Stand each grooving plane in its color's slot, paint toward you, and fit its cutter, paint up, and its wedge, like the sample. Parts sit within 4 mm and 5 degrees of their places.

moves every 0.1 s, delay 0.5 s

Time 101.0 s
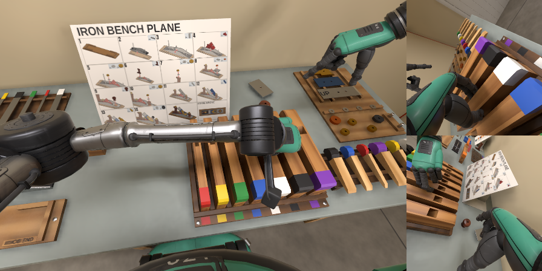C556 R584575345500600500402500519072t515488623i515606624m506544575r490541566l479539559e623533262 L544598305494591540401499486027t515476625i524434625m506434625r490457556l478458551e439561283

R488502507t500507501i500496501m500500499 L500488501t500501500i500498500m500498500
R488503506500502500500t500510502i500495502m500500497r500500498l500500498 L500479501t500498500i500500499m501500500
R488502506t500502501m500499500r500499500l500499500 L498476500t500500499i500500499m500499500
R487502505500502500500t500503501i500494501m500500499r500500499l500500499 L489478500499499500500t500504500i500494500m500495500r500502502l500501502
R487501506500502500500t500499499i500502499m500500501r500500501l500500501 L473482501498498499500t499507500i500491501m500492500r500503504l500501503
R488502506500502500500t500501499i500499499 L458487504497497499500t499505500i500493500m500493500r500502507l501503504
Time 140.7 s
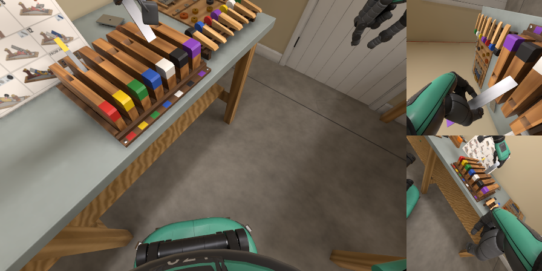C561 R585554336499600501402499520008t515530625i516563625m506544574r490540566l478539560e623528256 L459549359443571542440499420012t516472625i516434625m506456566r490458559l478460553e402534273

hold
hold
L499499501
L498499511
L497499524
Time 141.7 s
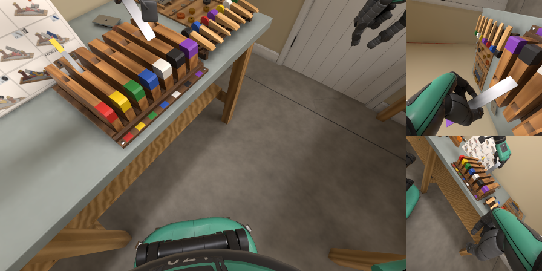C561 R585554336500600500402500520008t515530625i516563625m506544574r490540566l478539560e625528256 L458549362444571542440500420012t516472625i516435625m506456566r490458559l478460553e405534275

L498518516
L499515503e499504499
hold
hold
L500499500501500500500
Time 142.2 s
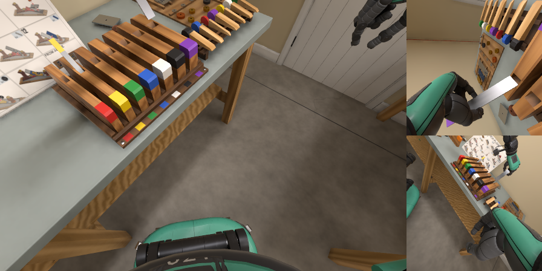C561 R585554336500600500402500520008t515530625i516563625m506544574r490540566l478539560e625528256 L455550387443572541440499420012t516472625i516434625m506456566r490458559l478460553e417532282

hold
hold
L498503502t499493498
L496507504
L496508505
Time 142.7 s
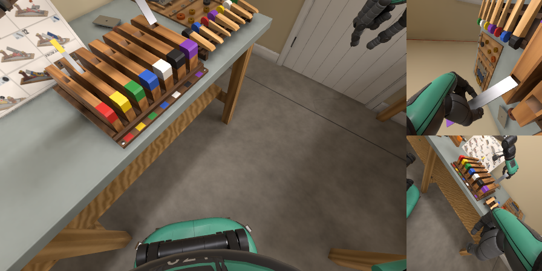C561 R585554336500600500402500520008t515530625i516563625m506544574r490540566l478539560e625528256 L454555389444571542440500420012t516472625i516434625m506456566r490458559l478460553e419533283

L498505505
L499504504
L499503503
L499503503
L499503504
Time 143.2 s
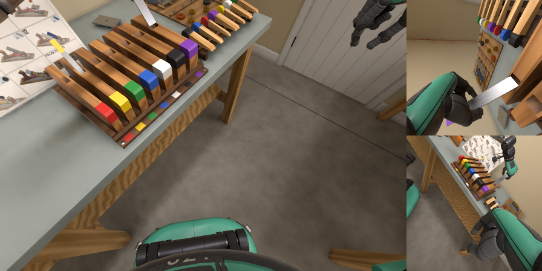C561 R585554336500600500402500520008t515530625i516563625m506544574r490540566l478539560e625528256 L453557390444571542440500420012t515472625i516434626m506456566r490458559l478460553e419534282

L500503503
L500503502
L501504500
L502504498
L503505496
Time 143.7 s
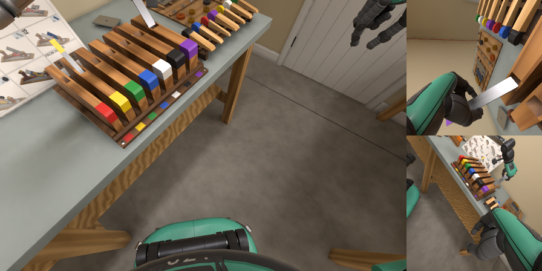C561 R585554336500600500402500520008t515530625i516563625m506544574r490540566l478539560e625528256 L452559392444571542440500420012t515472625i516434626m506456566r490458559l478460553e420535283

L503506495
L503505496
hold
hold
hold
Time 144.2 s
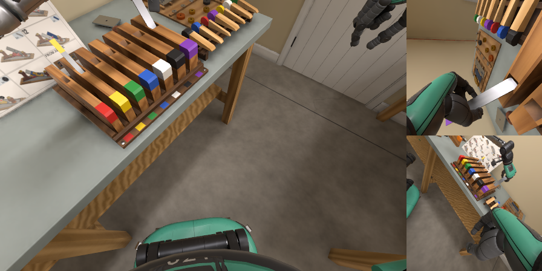C561 R585554336500600500402500520008t515530625i516563625m506544574r490540566l478539560e625528256 L453562393444571543440500420012t515472625i516434626m506456566r490458559l478460553e421536283

L502503498
L504507496
L507512494499500499500
L509514492
L511517491
L511518491
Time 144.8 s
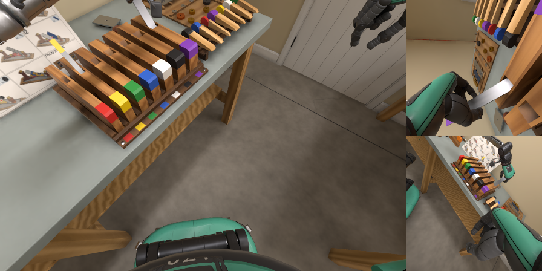C561 R585554336500600500402500520008t515530625i516563625m506544574r490540566l478539560e625528256 L454564392444571542440500420012t515472625i516434626m506456566r490458559l478460553e421537283

L510516492
L508512494
L505506496t501493498
hold
hold
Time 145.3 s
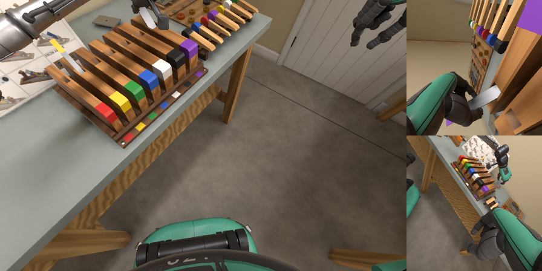C561 R585554336500600500402500520008t515530625i516563625m506544574r490540566l478539560e625528256 L457570389444572542440500420012t515472624i516434626m506456566r490458559l478460553e420540282

hold
Lt500497499i500503499
Lt499500500i500501500
Lt500501500i500499500
Lt500501500i500498500
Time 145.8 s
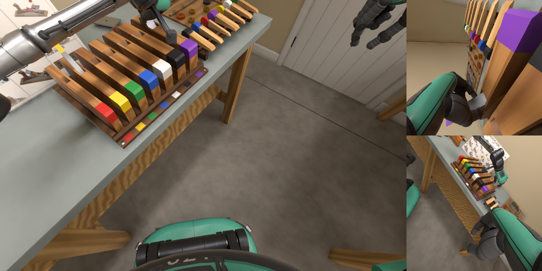C561 R585554336500600500402500520008t515530625i516563625m506544574r490540566l478539560e625528256 L461575386444572542440500420012t515472624i516434626m506456566r490458559l478460553e421543281

Lt500502500i500498500
Lt500503500i500497500
Lt500503500i500497500m500500502r500501501l500500501
Lm500501504r500502503l500501504
Lm500501505r500502504
Lt500501500m500500502l501501504
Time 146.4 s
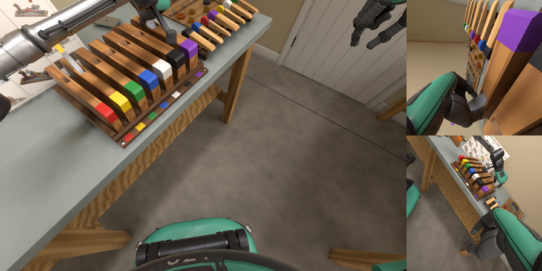C561 R585554336500600500402500520008t515530625i516563625m506544574r490540566l478539560e625528256 L461575386444572542440500420015t515474624i515433626m506456566r490458559l478460553e421543281

L502496498m500500502r500500502
L507489494m500500502r500500502
L508476493497500496500r500500502l500500502e499488503
L505465494493500491500m500500502r500500502e499481504
L494463490490501487500l500500501
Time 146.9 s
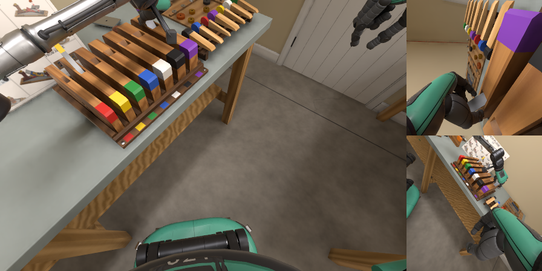C561 R585554336500600500402500520008t515530625i516563625m506544574r490540566l478539560e625528256 L461575386444572542440500420019t515477624i515429626m506457570r490460562l478461556e421543281

L483473481488503486500
L471485471487505487500
L463495464487506487500
L459500461488507488500t500499500i500501500
L459502460488507488500
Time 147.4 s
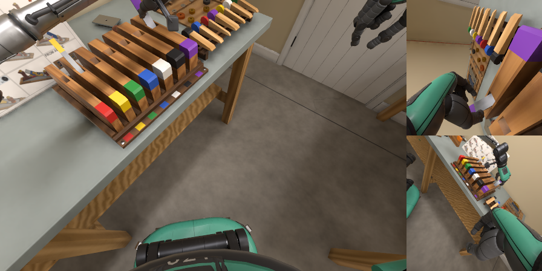C561 R585554336500600500402500520008t515530625i516563625m506544574r490540566l478539560e625528256 L463567384448576539440500420020t515477624i516429626m506457573r490460565l479461560e420539282

L459501460487507488500t500498500i500503500
L459501460487507488500t500499500i500501500
L459502460487507488500
L460503461487507489500e474499469
L465502465489507490500e480498474
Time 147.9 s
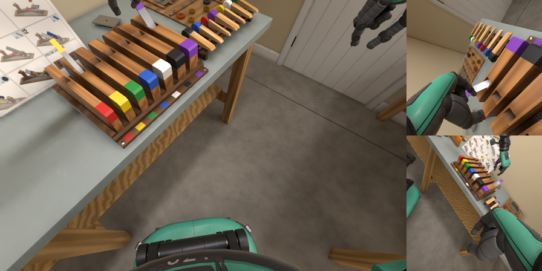C561 R585554336500600500402500520008t515530625i516563625m506544574r490540566l478539560e625528256 L451560369470592525433499425020t515477624i516429626m506457574r490460566l479461560e404539273

L472502473491505492500
L482502483494503494500
L492502492
hold
hold
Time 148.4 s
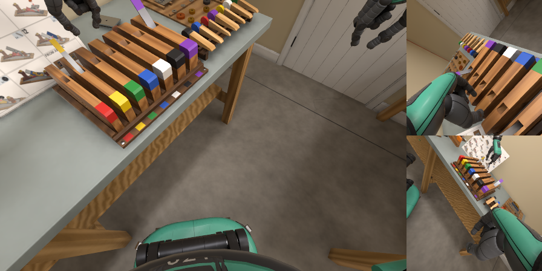C561 R586554336500600500402500520008t515530625i516563625m506544574r490540566l478539560e625528256 L432560348492599509424499435018t515476624i516430626m506457574r490460566l479461560e389541258

hold
hold
B497506502
B493516506
L497499499500500500500 B488528510
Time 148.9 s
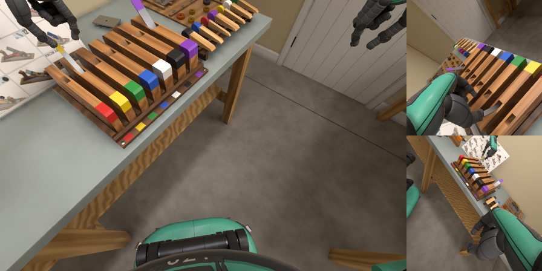C561 R585554336500600500402500520008t515530625i516563625m506544574r490540566l478539560e625528256 L424561340501600501421501439018t515476624i516430626m506457574r490460566l479461560e385541252

L494499497 B484538514
B481545517
B480547518
B480545518
B481541516
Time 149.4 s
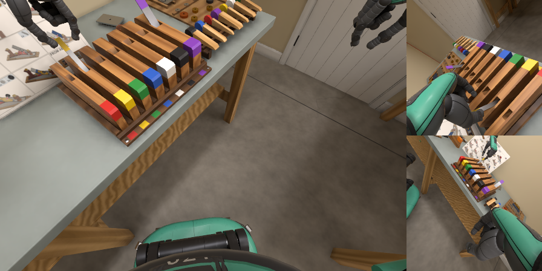C561 R585555336499600500402499520008t515530625i516563625m506544574r490540566l478539560e625528255 L424561340500600500421500439018t515476624i516430626m506457574r490460566l479461560e385541253

B485534513
B490524509
B495512505
B497507503
B497511504
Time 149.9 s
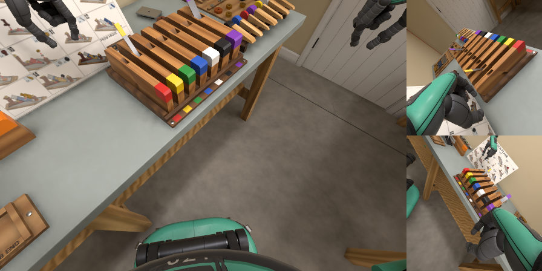C561 R586554336500600500402500520008t515530625i516563625m506544574r490540566l478539560e628528256 L424561340500600500421500439018t515476624i516430626m506457574r490460566l479461560e388541254

B494521507
B491530511
B487539514
B485545516
B484550518
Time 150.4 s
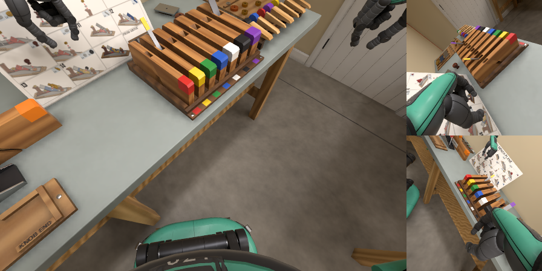C561 R585555336500600500402500520008t515530625i516563625m506544574r490540566l478539560e625528255 L424561340500600500421500439018t515476624i516430626m506457574r490460566l479461560e385541252

B483553520
B482556521
B481556521
B482555520
B483552519
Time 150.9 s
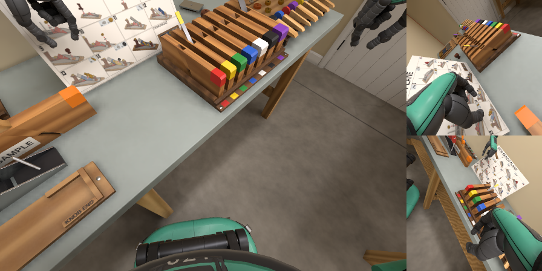C561 R585554336500600500402500520008t515530625i516563625m506544574r490540566l478539560e628528256 L424561340500600500421500439018t515476624i516430626m506457574r490460566l479461560e388541254

B485547517
B486540515
B489533512
B492525509
B495515506
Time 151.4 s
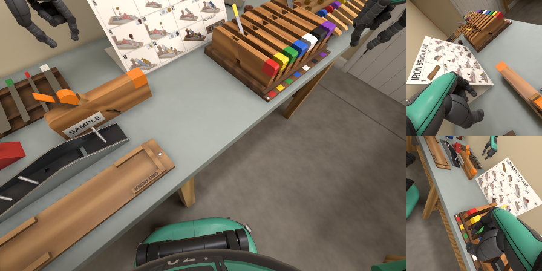C561 R586554336500600501402500520008t515530625i516563625m506544574r490540566l478539560e628528256 L424561340500600500421500439018t515476624i516430626m506457574r490460566l479461560e388541254

hold
hold
hold
hold
hold
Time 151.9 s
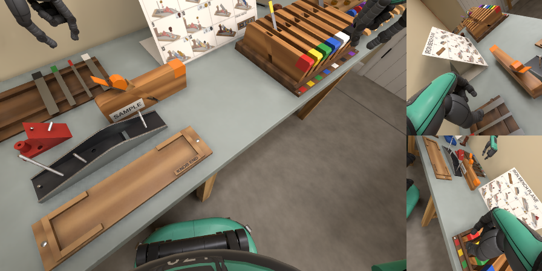C561 R586554336500600501402500520008t515530625i516563625m506544574r490540566l478539560e626528256 L424561340501600500421501439018t515476624i516430626m506457574r490460566l479461560e386541253

hold
hold
hold
L499503509
L497507518
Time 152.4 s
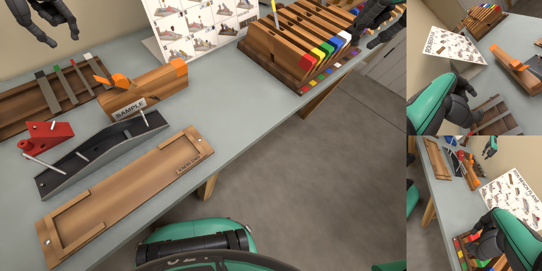C561 R585554336500600500402500520008t515530625i516563625m506544574r490540566l478539560e625528256 L424561340500600500421500439018t515476624i516430626m506457574r490460566l479461560e385541252

L495513530
L494519536
L495528532
L497536523
L498541512
